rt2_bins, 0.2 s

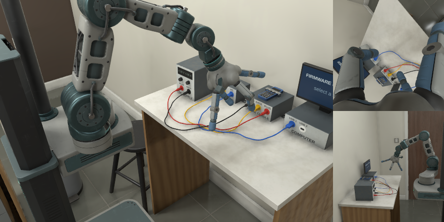R 438 -297 191, 41 -28 -87, 7 96 -27, 76, tips 0 -48 158, 124 0 138, 0 47 158, -124 0 138. Base. Camera -217 -859 701, 47 71 -53, 81 -58 -5

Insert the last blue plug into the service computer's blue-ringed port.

1 128 128 128 128 128 128 134 128 128 128 128 128 128 128 128 128 128 128 128 128 128 128
